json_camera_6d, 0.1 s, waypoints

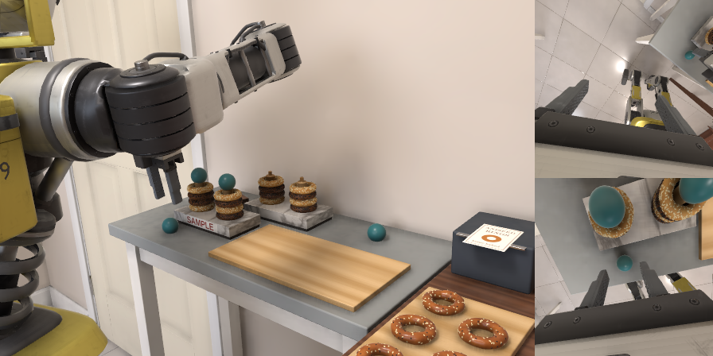R -207 35 1041, 16 92 37, 71 15 -68, 52. L -490 -165 1005, 6 96 28, 92 6 -39, 110. Base. Camera 1233, -6 -96 -28
{"right": {"position": [-0.207, 0.035, 1.041], "rotation": [0.682, -0.372, 0.630, 0.713, 0.149, -0.685], "gripper": 0.052}, "left": {"position": [-0.490, -0.165, 1.005], "rotation": [0.387, -0.279, 0.879, 0.920, 0.056, -0.387], "gripper": 0.110}, "base": [0.000, 0.000, 0.000]}

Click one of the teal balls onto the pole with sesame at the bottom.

{"right": {"position": [-0.207, 0.057, 1.047], "rotation": [0.683, -0.369, 0.631, 0.714, 0.157, -0.682], "gripper": 0.051}, "left": {"position": [-0.490, -0.165, 1.005], "rotation": [0.387, -0.279, 0.879, 0.920, 0.056, -0.387], "gripper": 0.110}, "base": [0.000, 0.000, 0.000]}
